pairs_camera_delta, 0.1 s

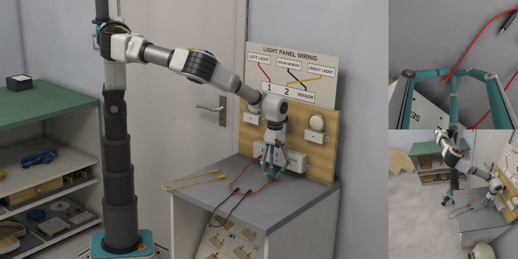R 308 184 2077, 1 94 35, -87 -17 47, 5, tips 0 -15 198, 5 4 198, -4 4 198. Base. Camera 927, 0 -94 -35

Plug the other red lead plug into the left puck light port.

position x=-9 y=-33 z=-6 rotation rx=+0.6 ry=+0.4 rz=-0.3 grip=-5 thumb thumb_x=+0 thumb_y=+11 thumb_z=-3 index index_x=-10 index_y=-11 index_z=-5 middle middle_x=+8 middle_y=-10 middle_z=-4 | base forward=+0 left=+0 turn_left=+0.0
